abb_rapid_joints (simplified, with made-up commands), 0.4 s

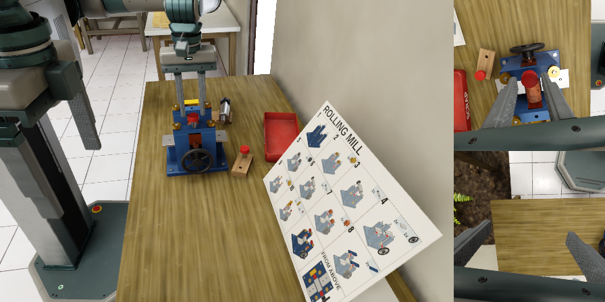R joints 11 108 7 125 -65 94 -145, 369 -477 1139, 0 0 -100, 0 100 0, 128. L joints 92 5 -83 102 93 -96 -163, 489 -97 1017, 0 0 -100, -99 -16 0, 40. Torso joints 706. Base. Camera 593 -789 1424, -1 79 -62, 100 2 0
T_ROB_R: MoveAbsJ [11.3,108.2,6.6,125.4,-64.8,93.9,-144.6], v10, fine, tool0;
T_ROB_R: g_MoveTo 128.0;
T_ROB_L: MoveAbsJ [91.6,4.6,-83.1,102.4,92.8,-96.3,-162.7], v10, fine, tool0;
T_ROB_L: g_MoveTo 40.2;
Set_torso [706.4];
Set_base [0.0,0.0,0.0];

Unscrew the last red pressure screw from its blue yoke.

T_ROB_R: MoveAbsJ [11.4,108.2,6.5,125.5,-64.9,93.9,-144.5], v10, fine, tool0;
T_ROB_L: MoveAbsJ [89.8,4.6,-84.6,102.7,90.7,-95.3,-162.9], v60, fine, tool0;
Set_base [0.0,-0.2,0.0];
